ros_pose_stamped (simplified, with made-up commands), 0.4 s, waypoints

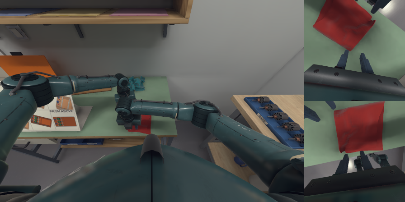R 380 109 57, 8 1 -100, 0 -100 -1, 35. L 504 150 60, -11 -2 -99, -30 95 1, 35. Base. Head 0 48. Camera 108 0 577, 67 0 -74, 0 -100 0
right_pose: {position: {x: 0.3796, y: 0.1094, z: 0.0571}, orientation: {x: -0.999, y: 0.001, z: -0.041, w: 0.004}}
right_gripper: {position: 0.0355}
left_pose: {position: {x: 0.5039, y: 0.1505, z: 0.0596}, orientation: {x: 0.152, y: -0.987, z: 0.003, w: 0.055}}
left_gripper: {position: 0.0353}
base: {forward: 0.0000, left: 0.0000, turn_left: 0.000}
head: {pan: 0.000, tilt: 0.837}

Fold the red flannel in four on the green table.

right_pose: {position: {x: 0.3825, y: 0.0781, z: 0.0609}, orientation: {x: -1.000, y: 0.001, z: -0.024, w: 0.001}}
right_gripper: {position: 0.0364}
left_pose: {position: {x: 0.5037, y: 0.1673, z: 0.0703}, orientation: {x: 0.310, y: -0.950, z: 0.009, w: 0.042}}
left_gripper: {position: 0.0362}
base: {forward: 0.0000, left: 0.0001, turn_left: 0.000}
head: {pan: 0.001, tilt: 0.837}
